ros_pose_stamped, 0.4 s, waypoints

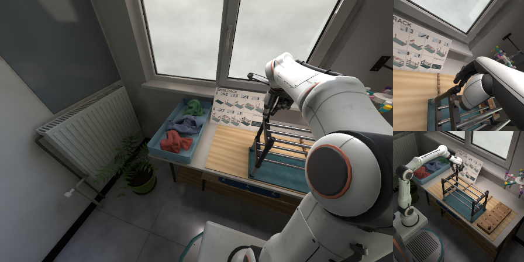R 687 -18 324, 0 -2 -100, 84 -53 2, 36, tips 21 37 177, 34 94 178, 9 94 178, -14 58 87, -31 57 77. Base. Camera 21 181 731, 70 21 -68, 29 -96 0
pose: {position: {x: 0.6870, y: -0.0184, z: 0.3239}, orientation: {x: 0.876, y: 0.482, z: -0.005, w: 0.012}}
gripper: {position: 0.0360}
thumb: {thumb_x: 0.0213, thumb_y: 0.0371, thumb_z: 0.1766}
index: {index_x: 0.0336, index_y: 0.0942, index_z: 0.1779}
middle: {middle_x: 0.0088, middle_y: 0.0945, middle_z: 0.1776}
ring: {ring_x: -0.0142, ring_y: 0.0575, ring_z: 0.0873}
little: {little_x: -0.0309, little_y: 0.0569, little_z: 0.0775}
base: {forward: 0.0000, left: 0.0000, turn_left: 0.000}

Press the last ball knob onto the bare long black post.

pose: {position: {x: 0.6840, y: -0.0255, z: 0.3726}, orientation: {x: 0.875, y: 0.484, z: -0.004, w: 0.010}}
thumb: {thumb_x: 0.0211, thumb_y: 0.0376, thumb_z: 0.1766}
index: {index_x: 0.0336, index_y: 0.0946, index_z: 0.1779}
middle: {middle_x: 0.0092, middle_y: 0.0949, middle_z: 0.1776}
ring: {ring_x: -0.0141, ring_y: 0.0569, ring_z: 0.0934}
little: {little_x: -0.0299, little_y: 0.0547, little_z: 0.0822}
base: {forward: 0.0000, left: -0.0002, turn_left: 0.000}
